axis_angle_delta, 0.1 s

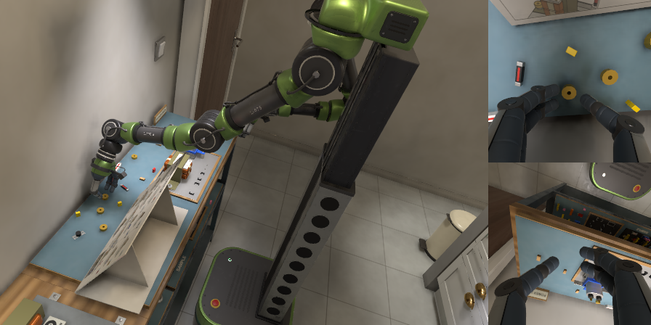R 289 -262 143, 34 0 -94, -38 91 -14, 29, tips 0 -24 145, 12 22 146, -12 22 147. L 643 246 59, 0 0 -100, 18 98 0, 28, tips 0 23 145, 12 -22 147, -12 -22 147. Base. Camera 135 1051 1021, 6 -78 -62, -95 -23 21

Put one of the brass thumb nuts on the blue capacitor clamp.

right position: 0.0 0.0 0.0; gripper: 2.9; thumb: 0.0 0.0 0.0; index: 0.0 0.1 0.1; middle: 0.0 0.1 0.1
left position: 0.0 0.1 -0.8; thumb: 0.0 0.0 0.0; index: 0.0 0.0 0.0; middle: 0.0 0.0 0.0
base: 0.0 0.0 0.0
